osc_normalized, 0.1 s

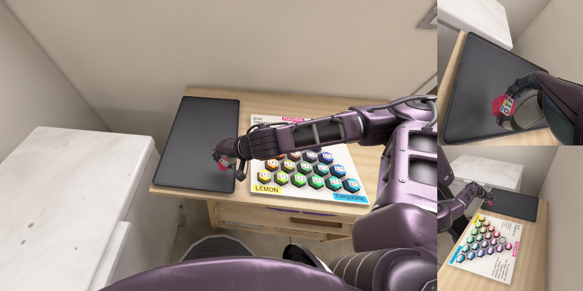R 382 -47 919, 0 -1 -100, 70 72 0, 31, tips 13 18 104, 20 62 105, 5 62 105, -8 34 50, -18 33 46. Base. Camera 123 -7 1386, 57 -5 -82, -8 -100 0

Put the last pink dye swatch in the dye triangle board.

[0.103, -0.104, 0.003, 0.002, 0.001, 0.069, 0.60, 0.000, 0.000, 0.000, 0.000, 0.000, 0.000, 0.000, 0.000, 0.000, -0.006, -0.001, -0.007, -0.001, 0.000, -0.011, 0.000, 0.000, 0.000]
